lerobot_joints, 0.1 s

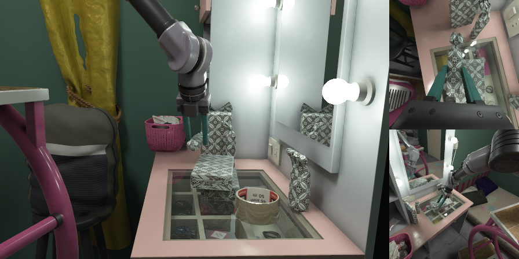R joints -79 65 -45 102 82 62 44, 599 428 119, -4 43 -90, 100 9 0, 35. Camera 861 -389 303, -31 93 -18, 95 32 2
{"j1.pos": -79.0, "j2.pos": 65.2, "j3.pos": -45.0, "j4.pos": 102.0, "j5.pos": 82.3, "j6.pos": 61.9, "j7.pos": 43.9, "grip.pos": 44}

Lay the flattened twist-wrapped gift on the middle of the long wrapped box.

{"j1.pos": -75.9, "j2.pos": 64.5, "j3.pos": -46.6, "j4.pos": 103.1, "j5.pos": 81.6, "j6.pos": 62.7, "j7.pos": 44.3, "grip.pos": 40}
